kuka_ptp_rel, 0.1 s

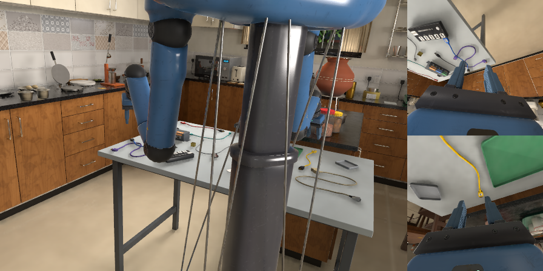R joints 50 18 95 -6 -89 13, 406 -646 119, 17 -37 -91, 90 43 -1, 44. L joints 8 3 133 7 -110 -10, 479 249 212, 45 -5 -89, 10 100 0, 44. Torso joints 705. Base. Camera -790 459 556, 88 -37 -30, -37 -93 6

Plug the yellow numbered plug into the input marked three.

R: PTP_REL {A1 0.07, A2 2.51, A3 -4.99, A4 0.00, A5 2.48, A6 0.19}
